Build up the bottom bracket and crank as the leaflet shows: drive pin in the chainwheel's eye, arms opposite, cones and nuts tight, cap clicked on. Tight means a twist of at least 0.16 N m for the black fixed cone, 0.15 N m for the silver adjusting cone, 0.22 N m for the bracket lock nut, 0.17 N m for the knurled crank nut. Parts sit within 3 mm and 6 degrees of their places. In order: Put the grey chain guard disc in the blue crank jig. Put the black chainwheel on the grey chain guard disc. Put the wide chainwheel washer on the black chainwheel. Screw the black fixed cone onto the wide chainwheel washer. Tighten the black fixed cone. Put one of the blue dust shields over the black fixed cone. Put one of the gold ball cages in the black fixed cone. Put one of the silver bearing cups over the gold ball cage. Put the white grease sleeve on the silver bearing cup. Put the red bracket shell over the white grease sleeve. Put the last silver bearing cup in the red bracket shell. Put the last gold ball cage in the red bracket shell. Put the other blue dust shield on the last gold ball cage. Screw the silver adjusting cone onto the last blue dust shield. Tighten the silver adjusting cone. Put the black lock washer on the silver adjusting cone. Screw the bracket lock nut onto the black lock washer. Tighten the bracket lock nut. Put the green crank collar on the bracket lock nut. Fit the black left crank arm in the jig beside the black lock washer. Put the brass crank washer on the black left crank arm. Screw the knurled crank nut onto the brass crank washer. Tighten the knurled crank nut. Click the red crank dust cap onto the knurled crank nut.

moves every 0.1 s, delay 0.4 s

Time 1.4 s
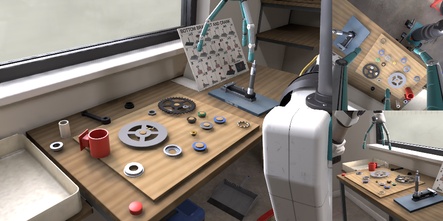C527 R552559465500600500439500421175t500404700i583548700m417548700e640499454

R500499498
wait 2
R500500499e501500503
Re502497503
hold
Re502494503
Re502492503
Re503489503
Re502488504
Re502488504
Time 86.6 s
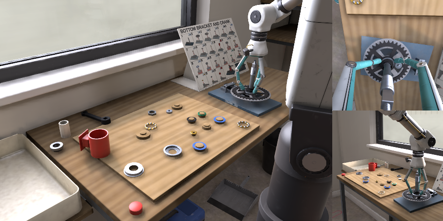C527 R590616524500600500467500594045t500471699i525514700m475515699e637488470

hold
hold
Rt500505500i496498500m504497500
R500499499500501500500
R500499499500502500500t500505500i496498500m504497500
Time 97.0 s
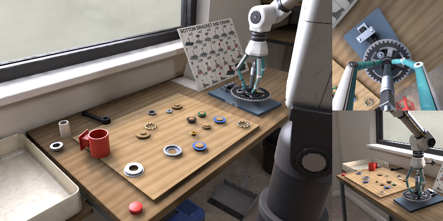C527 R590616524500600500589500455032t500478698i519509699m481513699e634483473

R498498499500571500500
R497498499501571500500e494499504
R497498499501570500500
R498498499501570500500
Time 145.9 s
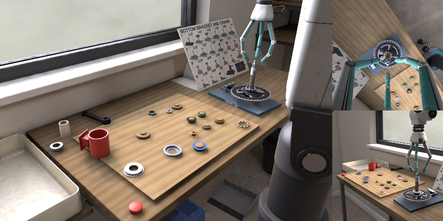C527 R591582524500600501460501408052t500468700i528516700m472516700e642467463

hold
Rt500497501i503502501m497501501
Rt500481504i516509504m484509504
Rt500460504i535521504m464520504
Rt500450499i546527499m454526499
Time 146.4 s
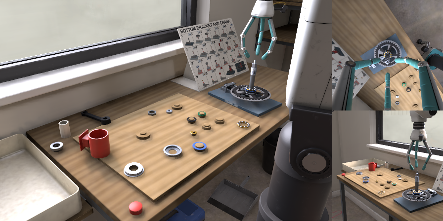C527 R591580524500600500460500408052t500468700i528516700m472516700e642466462

Rt500459495i537521495m463521495
hold
Ri507504498
hold
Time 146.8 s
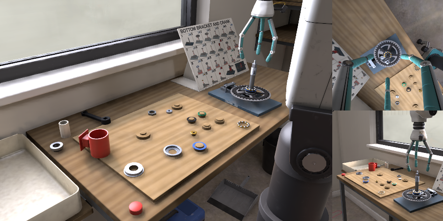C527 R591580524500600500460500408116t500435705i555532705m445532705e642466462

hold
R494492496t500506500i494497500m505497500
R487486491500499500500t500511500i489494500m510494500
R472487482500498500500t500512500i490494500m510494500
R457493474500496500500t500511500i490494500m510495500
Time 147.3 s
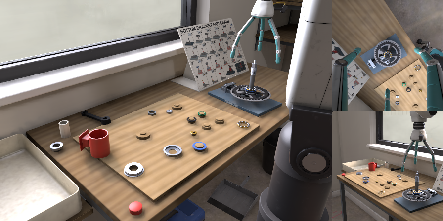C527 R591580524500600500460500408175t500404699i584548699m417548699e642466462

R445499468500494500500t500512500i490494500m510495500e484507517
R440502465500492500500t500511500i490494500m510494500e482512520
R439503464499491500500t500511500i490494500m510494500
R439504463499490500500t500512500i490494500m510494500
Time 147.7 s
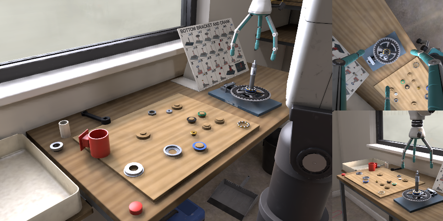C527 R585577521500600500461500408154t500417700i572542700m428541700e642465462

R440508463499490500500t500511500i490494500m510494500
R440512464500489500500t500511500i490494500m510494500
R441515465500489500500t500512500i490494500m510494500
R441516464500488501500t500512500i490494500m510494500
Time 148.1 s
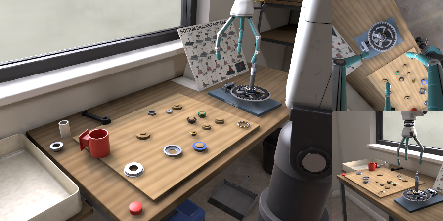C527 R569578512500600500468501405127t500430700i561535700m440535700e637467467

R440515464500487501500t500512500i490494500m510494500
R441513463500487500500t500512488i490494491m510494491
R441510462500487500500t500512477i489494481m511494480
R442509460500487500500t500505487i495497487m505497487
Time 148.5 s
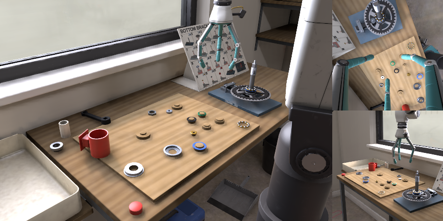C527 R546582499501600500482500402092t500448700i546526700m454526700e627474476

R443508458500486501500t500503488i497499487m503499487
R445509456500486501500t500503499i497498499m503498499
R447509454500486500500t500513494i485491495m515491495
R449509452500487500500t500503499i497498499m503498499e444533506
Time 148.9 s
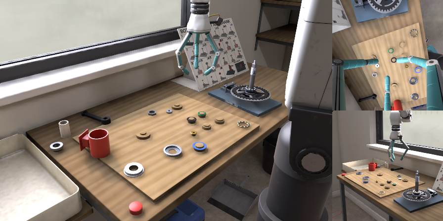C527 R526587488501600500497500400057t500465682i530517685m470517685e613485485

R452509449501487500500t500508496i490495494m510495494
R455508447501487501500t500511493i486492491m514492491
R458509443500487501500t500496500i505503501m495503501
R461509441500487500500t500487502i514508501m486508501
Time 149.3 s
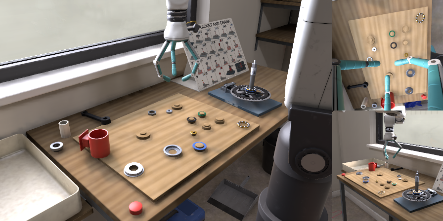C527 R508590474500600500512500401037t500474676i521512679m479512679e595498490

R464509439500488500500t500487503
R468509438500489500500
R473509436500489501500e449521484
R478510434500490501500
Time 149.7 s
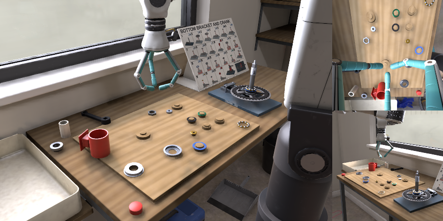C527 R492594457500600500527500404032t500475673i518510676m482510675e576509491

R486512432500491500500
R494514432500492500500
R500518435500493500500
R504522443500494501500
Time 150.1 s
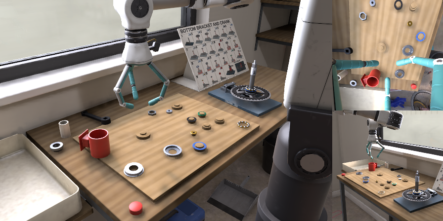C527 R481597437500600500539500408053t500467675i529516675m472516675e557518486

R505529458
R504535474
R503541487
R501542495
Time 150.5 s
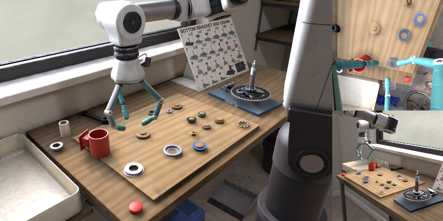C527 R478602418500600500547500412053t500467675i529517675m471517675e542525479

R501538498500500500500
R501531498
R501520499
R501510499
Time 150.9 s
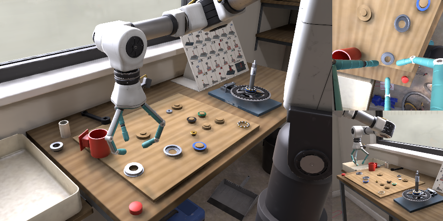C527 R479615407500600500550500413053t500467675i529517675m471517675e537532474

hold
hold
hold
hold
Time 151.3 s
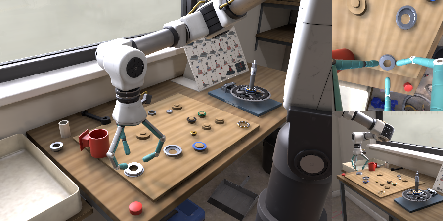C527 R479625407500600500550500413053t500467675i529517675m471517675e538537471

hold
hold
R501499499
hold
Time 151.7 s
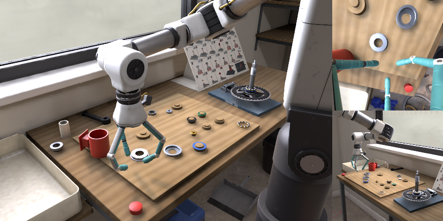C527 R479625407500600500550500413053t500467675i529517675m471517675e539537471

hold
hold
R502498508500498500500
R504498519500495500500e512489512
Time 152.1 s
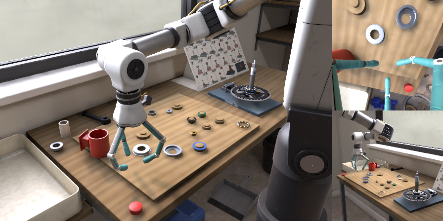C527 R479625407500600500550500413053t500467675i529517675m471517675e539537471

R506498533500490500500e519482519
R507499542500485500500
R508499547500482500500
R507499547500482500500
R506499540500486500500
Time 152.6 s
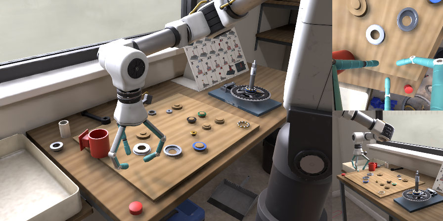C527 R480625410500600500551500414053t500467675i529517675m471517675e540536473

R505499531500490500500
R503499519
hold
hold
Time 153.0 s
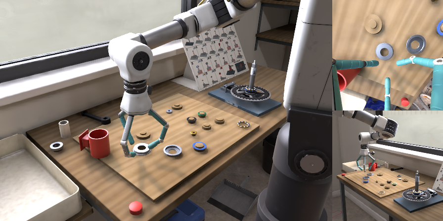C527 R482625424500600500566500425053t500467675i529517675m471517675e548530479

hold
hold
R501505498
R501511498
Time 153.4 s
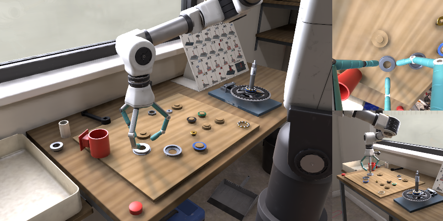C527 R484625433500600500572499431053t500467675i529517675m471517675e553527482

R501516499
R500516499
R500515499
R501513498
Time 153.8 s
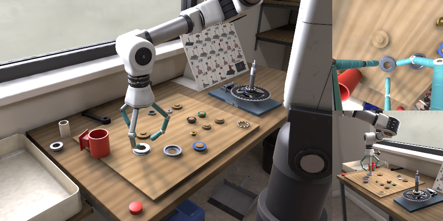C527 R484626433500600500572500431053t500467675i529517675m471517675e553527482

R501509499
hold
hold
hold
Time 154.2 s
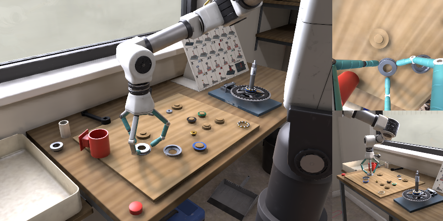C527 R483631433500600500572499431053t500467675i529517675m471517675e552530481

R501502499t500502498i499499500m501499500
R501503499t500504499i496497499m504497499
R501503499t500505499i494496498m506496498
R500503499
Rt500504499m506496498
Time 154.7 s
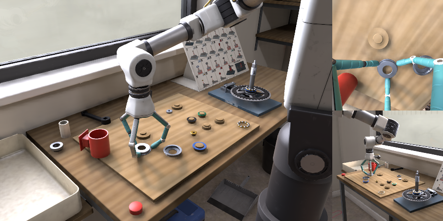C527 R483633433500600500572500431053t500467674i529517675m471517675e552530480

Rt500503498i496498499
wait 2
R501498500
R501494500
R501491500
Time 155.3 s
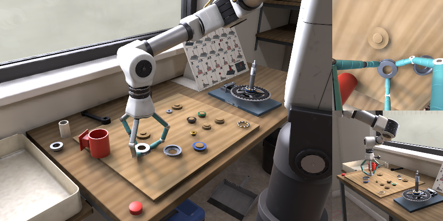C527 R483633433500600500572500431049t500470672i527515673m473516673e552531480

R501487499
R501481499t500504499i494497498
R500475499
R500465499
R500458499m506497498
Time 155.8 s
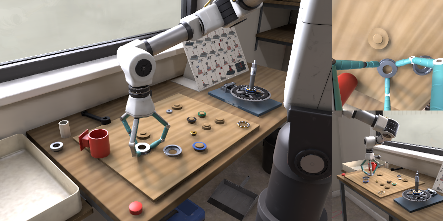C527 R484632433500600500572499431049t500470672i527515674m473515673e552530480

R502455505
R505456513
R507463527
R511470539e529473515
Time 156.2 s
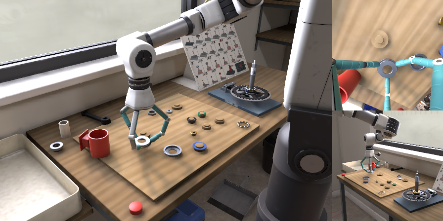C527 R484625433500600500572500431048t500470672i526515674m473515674e553528482

R515476547
R519479550
R524482550
R528483548
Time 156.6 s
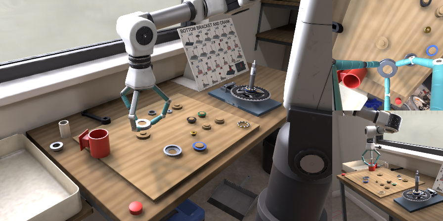C527 R484613436500600500572500431048t500470672i527515674m473515674e557521485

R532484546
R535485544
R538485542
R540486540
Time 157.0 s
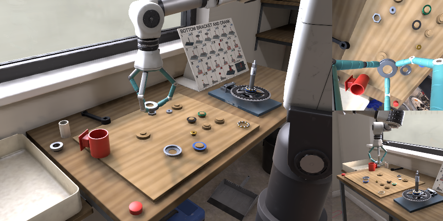C527 R490604453500600500572500431048t500470672i527515674m473515674e569513490

R542486538
R544486536
R546486534
R547486532
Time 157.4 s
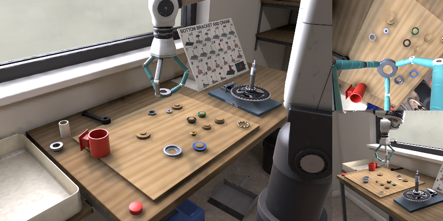C527 R501600468500600500572500431048t500470672i527515674m473515674e584505491

R548487531
R549486530
R549487530i495496498
R550487529
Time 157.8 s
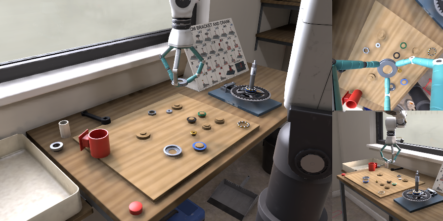C527 R516596481500600500572500431048t500470672i527515674m473515674e600496489

R549486529e538475480
R549485529
R550485528
R550486528
